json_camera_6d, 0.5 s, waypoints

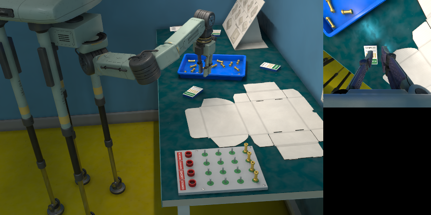R 190 -166 1620, 7 79 60, 76 35 -55, 22. Base. Camera 839, -7 -85 -53
{"arm": {"position": [0.190, -0.166, 1.620], "rotation": [0.644, -0.497, 0.582, 0.762, 0.350, -0.545], "gripper": 0.022}, "base": [0.000, 0.000, 0.000]}

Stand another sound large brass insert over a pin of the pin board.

{"arm": {"position": [0.164, -0.247, 1.807], "rotation": [0.453, -0.218, 0.865, 0.888, 0.195, -0.416], "gripper": 0.022}, "base": [0.000, 0.000, 0.000]}
